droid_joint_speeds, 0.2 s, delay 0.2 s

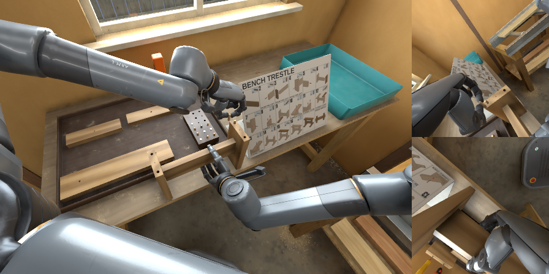R joints 65 36 -113 115 -16 -54 -75, 442 100 945, 74 67 -1, 0 -1 -100, 63, tips 17 5 124, 27 85 125, 6 85 125, -16 85 121. L joints 89 75 -100 130 59 -32 43, 517 66 1075, 5 -3 -100, -67 74 -5, 0, tips 17 -36 107, 25 -54 109, 6 -45 63, -14 -43 56. Torso joints 752. Base. Camera 119 21 1498, 57 17 -80, 29 -96 0

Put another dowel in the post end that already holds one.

[0.00, -0.01, 0.00, 0.00, 0.00, 0.00, 0.00, 0.50, 0.000, 0.000, 0.000, 0.000, 0.000, 0.000, 0.000, 0.000, 0.000, 0.000, 0.000, 0.000, -0.13, -0.19, 0.07, -0.02, -0.27, -0.09, 0.21, 1.00, 0.000, 0.000, 0.000, 0.000, 0.000, 0.000, 0.000, 0.000, 0.000, 0.000, 0.000, 0.000, 0.000, 0.000, 0.000, 0.00]
